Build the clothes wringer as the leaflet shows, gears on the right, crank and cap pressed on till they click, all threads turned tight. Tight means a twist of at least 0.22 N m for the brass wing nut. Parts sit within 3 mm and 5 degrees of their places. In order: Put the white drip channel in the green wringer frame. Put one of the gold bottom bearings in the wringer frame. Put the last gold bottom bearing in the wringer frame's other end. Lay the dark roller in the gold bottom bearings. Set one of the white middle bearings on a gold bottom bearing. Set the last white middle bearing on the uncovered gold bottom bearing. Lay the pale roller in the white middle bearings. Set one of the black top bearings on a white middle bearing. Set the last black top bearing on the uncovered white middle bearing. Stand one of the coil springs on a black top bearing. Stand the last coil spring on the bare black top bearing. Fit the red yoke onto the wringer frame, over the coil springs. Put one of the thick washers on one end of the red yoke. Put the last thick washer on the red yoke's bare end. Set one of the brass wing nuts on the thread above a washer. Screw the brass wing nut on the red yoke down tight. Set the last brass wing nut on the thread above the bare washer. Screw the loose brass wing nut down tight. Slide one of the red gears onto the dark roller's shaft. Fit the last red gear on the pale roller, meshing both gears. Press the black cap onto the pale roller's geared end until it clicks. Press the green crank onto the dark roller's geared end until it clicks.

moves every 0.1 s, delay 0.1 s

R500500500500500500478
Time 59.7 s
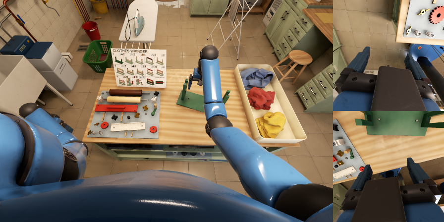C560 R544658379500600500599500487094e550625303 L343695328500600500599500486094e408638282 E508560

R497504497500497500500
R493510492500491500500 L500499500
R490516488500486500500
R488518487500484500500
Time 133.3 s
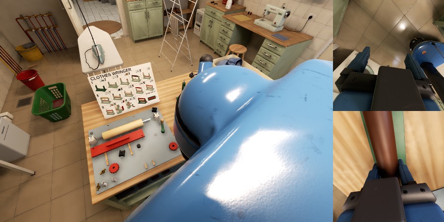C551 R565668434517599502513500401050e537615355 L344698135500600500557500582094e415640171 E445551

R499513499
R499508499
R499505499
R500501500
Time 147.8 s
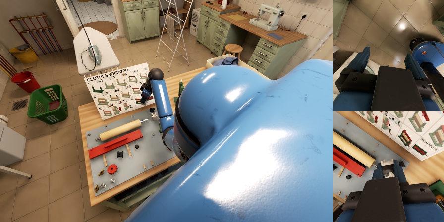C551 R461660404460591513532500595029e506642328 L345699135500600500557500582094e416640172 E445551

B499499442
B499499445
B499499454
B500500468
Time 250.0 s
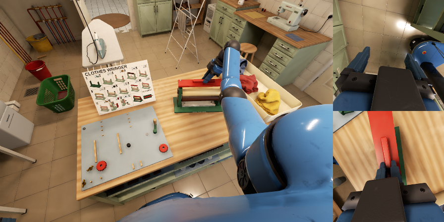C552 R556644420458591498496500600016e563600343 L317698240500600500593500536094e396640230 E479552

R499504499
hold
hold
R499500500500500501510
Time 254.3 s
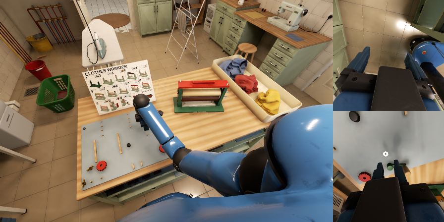C552 R468680357499600502481498598030e517643296 L317698240500600500593500536094e396640230 E479552

hold
R501499500
R501500499
R500503499499505501500
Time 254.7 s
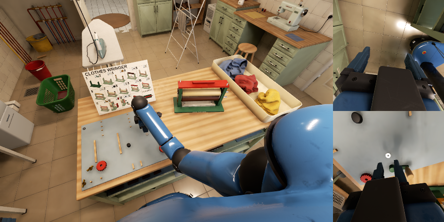C552 R467681356500600501481499598030e517642296 L317698240500600500593500536094e396640230 E479552

R500506500499510501500
R501508500500514500500
R501509500500515500500
R501510500500515500500
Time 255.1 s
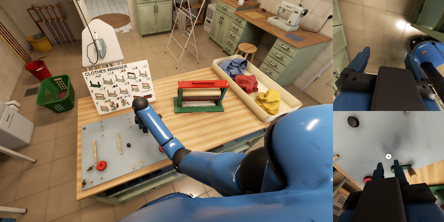C552 R467683356500600500495500600030e517643296 L317698240500600500593500536094e396640230 E479552

R501510500500514500500
R500513500500509500500
R500515500500504500500
R500516500
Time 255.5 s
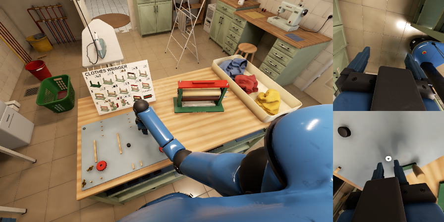C552 R467689356500600500514500599030e518643295 L317698240500600500593500536094e396640230 E479552

R501517500
R501517500
R500515500
R500509499
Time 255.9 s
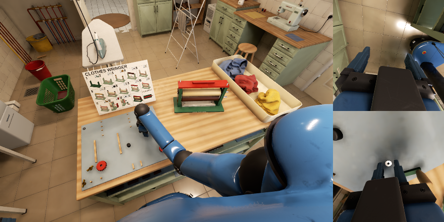C552 R468696356500600500515500599030e519644295 L317698240500600500593500536094e396640230 E479552

hold
hold
R500501500500500500480
hold
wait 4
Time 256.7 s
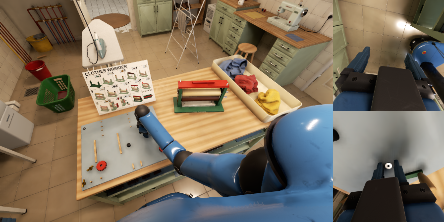C552 R467698356500600500515500599030e519644295 L317698240500600500593500536094e396640230 E479552

hold
hold
hold
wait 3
R502487501500500501500
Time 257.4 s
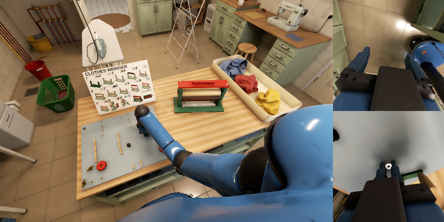C552 R467698356500600500515500599016e519644295 L317698240500600500593500536094e396640230 E479552

R506473503501501501500
R516464509505503502500
R525462515509505504500
R531461517511506504500
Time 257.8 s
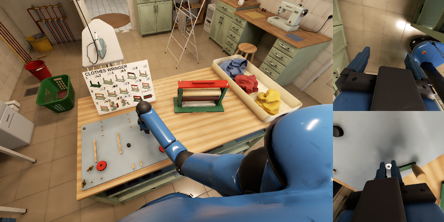C553 R471688358498600504517497598016e521645294 L317698240500600500593500536094e397640230 E479552

R533460518511506504500
R533460519511506504500
R532460519511507504500
R532460519511507504500
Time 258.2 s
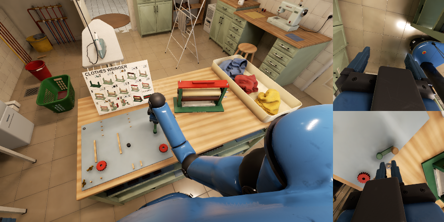C552 R485671366491597521527482595016e527647292 L317698240500600500593500536094e396640230 E479552

R532460519511506504500
R533460518511506504500
R533460518511507504500
R534462519510507504500
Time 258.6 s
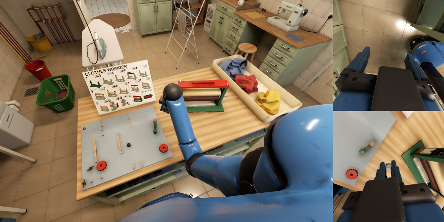C552 R499652374488592538538469587016e532647294 L317698240500600500593500536094e396640230 E479552

R537464520509507504500
R540469521508508503500
R543475522506508502500
R546482522504509501500
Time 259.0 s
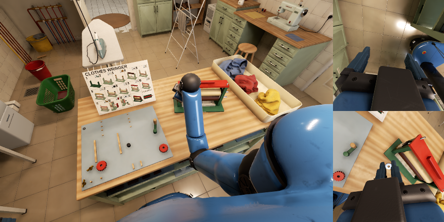C552 R516637383487585552549460577016e536645300 L317698240500600500593500536094e396640230 E479552

R548489522502510499500
R549494523500510499500
R550498522498510499500
R550500521496510499500
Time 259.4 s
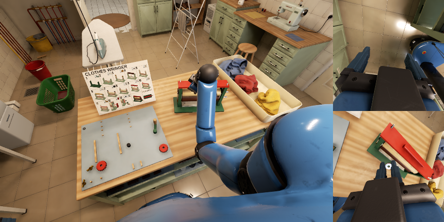C552 R537631394495583556560458568016e543642308 L317698240500600500593500536094e396640230 E479552

R550500521494509499500
R550501521493509500500
R549501521492510501500
R549501520490510501500
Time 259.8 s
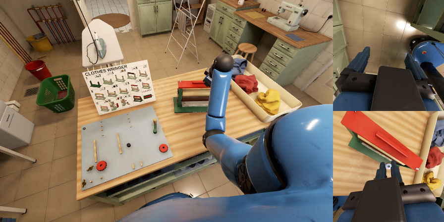C552 R559631403503588548569464562016e552635317 L317698240500600500593500536094e396640230 E479552

R548502519488509502500
R544505517486509503500
R539507514485508503500
R531510511484506504500
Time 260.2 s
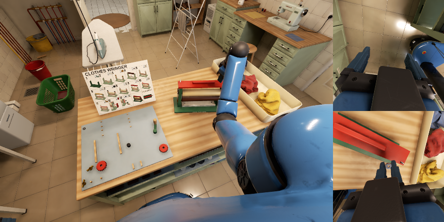C552 R581633412505595530579477557016e562622330 L317698240500600500593500536094e396640230 E479552

R524513508483505504500
R516513504485504503500
R509510502489502503500
R503505501494501502500
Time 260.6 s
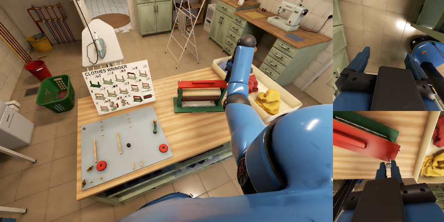C553 R592638416501600505584496554016e569605340 L317698240500600500593500536094e396640230 E479552

hold
R499500499
hold
R500501500
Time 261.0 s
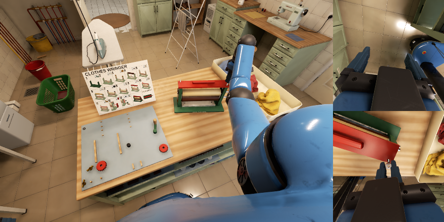C552 R593640416499600500585501553016e570600342 L317698240500600500593500536094e396640230 E479552

R501505500500499500500
R503509500
R502510500
R501508500500500499500
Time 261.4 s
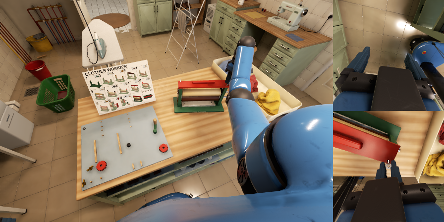C552 R594642416499600500584500554016e570601341 L317698240500600500593500536094e396640230 E479552

R500506500
R500506500500500500500
hold
hold
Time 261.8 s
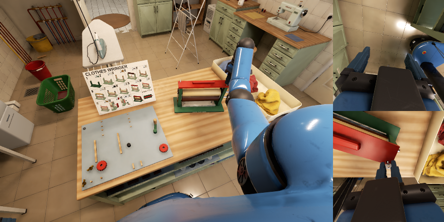C552 R594643417500600501584499554016e571601342 L317698240500600500593500536094e397640231 E479552

R501504500
R502503500
R501503501
R500503502
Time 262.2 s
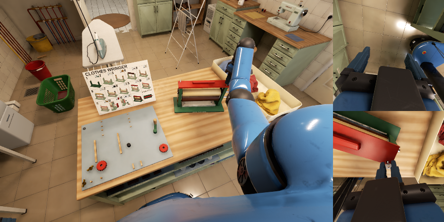C552 R594643416500600501584500554016e571601342 L317698240500600500593500536094e397640230 E479552

R499503501
R498503501
R498503500
R498503499
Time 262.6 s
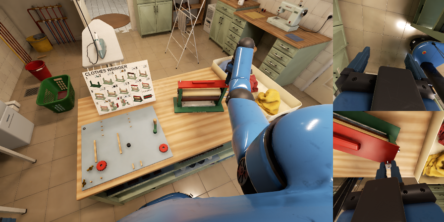C552 R594643416500600501584500554016e570601342 L317698240500600500593500536094e396640230 E479552

R499503498
R500503498
R501503498
R502503499
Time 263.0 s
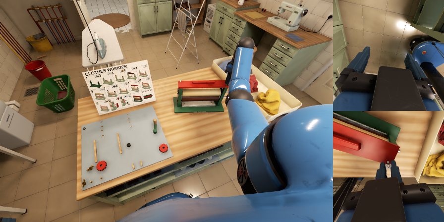C552 R594643416500600501584499554016e570602341 L317698240500600500593500536094e396640230 E479552

hold
R502503500
R501504501
R500505500
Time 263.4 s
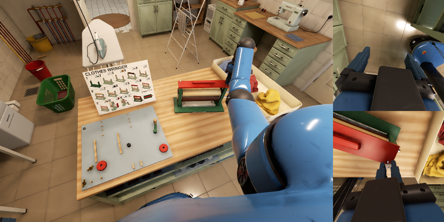C552 R594643416500600501584500554016e571601341 L317698240500600500593500536094e397640230 E479552

R499505500
hold
R500506500
hold
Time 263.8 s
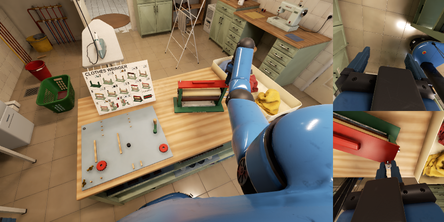C552 R594643416500600501584499554016e570601342 L317698240500600500593500536094e396640230 E479552

hold
R499504501
R499503502
R498503502
R497503500
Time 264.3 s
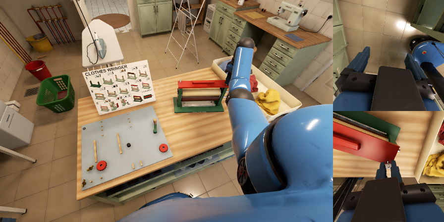C552 R594643416500600500584500554016e570601342 L317698240500600500593500536094e396640230 E479552

R498503498
R500502497
R502499498
R503499498
